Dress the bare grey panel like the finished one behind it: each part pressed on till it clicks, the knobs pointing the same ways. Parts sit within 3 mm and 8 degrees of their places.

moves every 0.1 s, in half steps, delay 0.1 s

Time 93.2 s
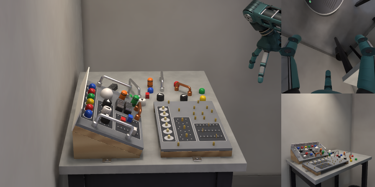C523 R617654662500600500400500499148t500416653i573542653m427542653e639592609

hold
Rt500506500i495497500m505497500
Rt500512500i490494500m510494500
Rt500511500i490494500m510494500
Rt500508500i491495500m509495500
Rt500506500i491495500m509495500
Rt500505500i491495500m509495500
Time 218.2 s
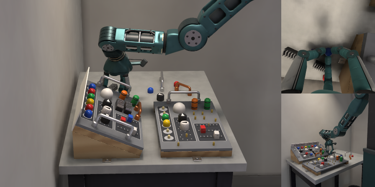C523 R479665627500600500468500405016t500484652i515509652m486508652e539602607

hold
hold
R502484500500492502500
R506468499500482502500
R512466498500472500500
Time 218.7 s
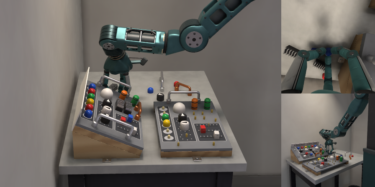C523 R480661627499600500474500403014t500485652i514508651m487508651e541604607

R516472499502466498500
R520478498502464500500
R524482495500462500500
R529484494500462500500
R537486491500464500500
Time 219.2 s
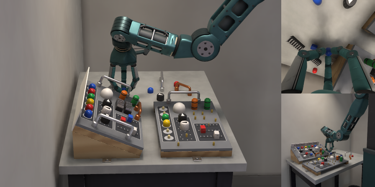C523 R486655626500600500508500400014t500485652i514508651m487508651e552612606

R558482476500470500500
R578476462500476500500
R583474445500478500500
R578476429500476498500
R565482418500470498500
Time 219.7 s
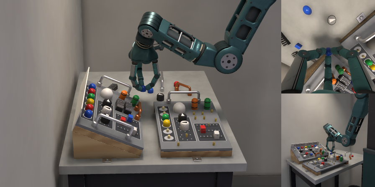C523 R505649614499600501533501406014t500485652i514508651m487508651e570620602

R550488411498466498500
R535492407498464498500
R524494407500462498500
R519494409500462498500
R514494407498464498500
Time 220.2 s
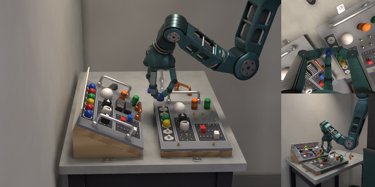C523 R514646589500600501563501422014t500485652i514508651m487508651e578622596

R512494408498464500500
R512496408498464500500
R512498406498464500500
R513502404498468498500
R513510404498490498500
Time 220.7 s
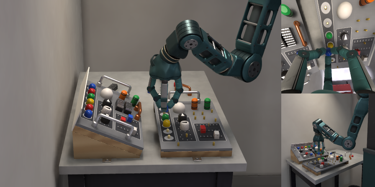C523 R517646563500600500585500447014t500485652i514508651m487508651e577621589

R513516410500514500500
R509528435500520500500
R505538462498516500500
R501528485
R502512498
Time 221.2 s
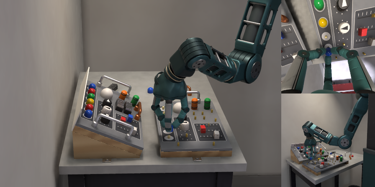C523 R519653548500600500578500438014t500485652i514508651m487508651e576619581

R500504502
hold
hold
hold
R500504500
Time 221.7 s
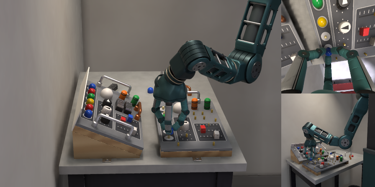C523 R519653548500600500578500438014t500485652i514508651m487508651e576619582

R500506500500500502500
R500508500
R500510500
R500512500
R500512500
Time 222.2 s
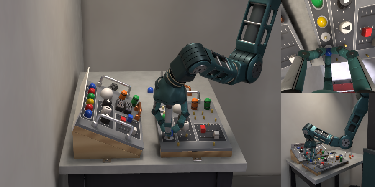C523 R519656548499600500578501438014t500485652i514508651m487508651e577619582

R500508502
Ri486491491m514492492
R500500500
hold
R500502500t500514493i483489489m517490490
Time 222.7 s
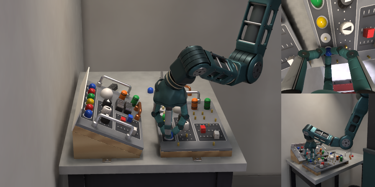C523 R519657548499600500578501438014t500485652i514508651m487508651e577620582

R500506500t500521488i474484481m526485481
R500514500t500523486i472483478m528483478
R500522500t500523486i472483478
R500530502i472483478
R500530502500500498500i472484479m529484478
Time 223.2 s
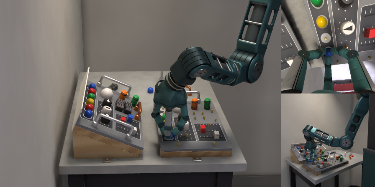C523 R519658548498600499578501438013t500486651i514508650m487507651e577620583

R500528500i472484480
hold
hold
R500510500
R500496500
R500496500
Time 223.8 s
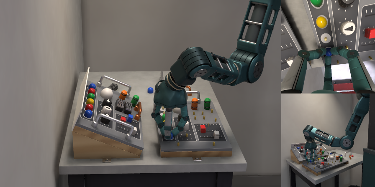C523 R519658548498600499578501438012t500486651i514508650m488507651e577620583

hold
hold
R500496500t500512494i485491491m515491491
R500492502t500501500i501500500m501500500
R497476517t500499500m499500500
